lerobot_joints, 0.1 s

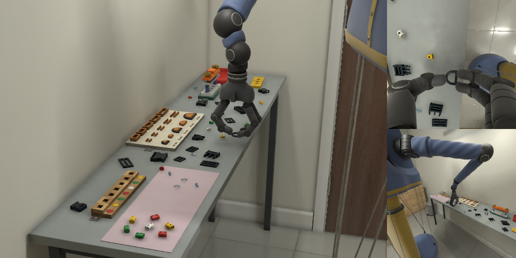R joints 71 75 -119 124 -51 -29 -27, 394 -452 33, -1 0 -100, -92 38 1, 19, tips 0 -22 159, 15 20 160, -15 19 160. Torso joints 879. Base. Camera 648 1337 722, -6 -93 -35, -100 6 1
{"j1.pos": 71.1, "j2.pos": 74.8, "j3.pos": -118.9, "j4.pos": 124.1, "j5.pos": -50.7, "j6.pos": -28.7, "j7.pos": -27.3, "grip.pos": 12, "thumb_x.pos": 0.0, "thumb_y.pos": -21.9, "thumb_z.pos": 158.5, "index_x.pos": 15.2, "index_y.pos": 19.8, "index_z.pos": 159.7, "middle_x.pos": -15.2, "middle_y.pos": 19.3, "middle_z.pos": 160.1, "t1.pos": 879.3, "forward.pos": 0.0, "left.pos": 0.0, "turn_left.pos": 0.0}

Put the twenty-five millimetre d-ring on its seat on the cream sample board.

{"j1.pos": 71.8, "j2.pos": 75.3, "j3.pos": -118.3, "j4.pos": 125.0, "j5.pos": -52.4, "j6.pos": -28.3, "j7.pos": -26.4, "grip.pos": 3, "thumb_x.pos": 0.0, "thumb_y.pos": -15.9, "thumb_z.pos": 155.7, "index_x.pos": 15.2, "index_y.pos": 14.2, "index_z.pos": 157.4, "middle_x.pos": -15.2, "middle_y.pos": 13.7, "middle_z.pos": 157.5, "t1.pos": 879.2, "forward.pos": 0.0, "left.pos": 0.0, "turn_left.pos": 0.0}
